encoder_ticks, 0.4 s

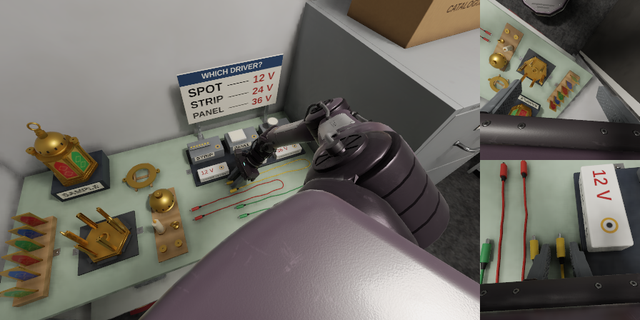R joints 35 56 -85 48 -19 42 -150, 440 -414 16, 32 57 -75, 88 -48 0, 28. L joints 148 30 -131 102 -75 46 150, 470 182 537, 0 0 -100, 0 100 0, 110. Torso joints 934. Base. Head -50 53. Camera 103 -58 817, 38 -46 -80, -77 -64 0
2442,2690,1077,2599,1830,2526,340,28,3733,2385,557,3205,1194,2567,3752,110,934,0,0,2048,1478,2653

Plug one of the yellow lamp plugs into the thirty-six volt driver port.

2442,2687,1075,2591,1830,2531,339,0,3732,2383,557,3202,1194,2568,3752,110,934,0,0,2048,1478,2653
